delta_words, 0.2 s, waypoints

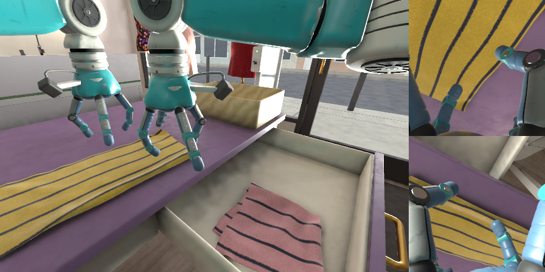R -55 161 291, 0 100 -1, -87 0 -50, 58, tips 0 -36 123, 95 0 110, 0 35 123, -95 0 110. L -217 159 364, 0 100 0, -87 0 -49, 58, tips 0 36 124, 96 0 109, 0 -35 123, -92 0 112. Base. Head -12 26. Camera 1044, 0 44 90, 100 0 0

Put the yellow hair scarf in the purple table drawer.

R left 39 down 5 near 11 tipaway 0 close 1t500500500i502500498m500500500r499500499 L left 16 down 4 away 3 close 1t500499500i499500501m500501500r496500497 E500500
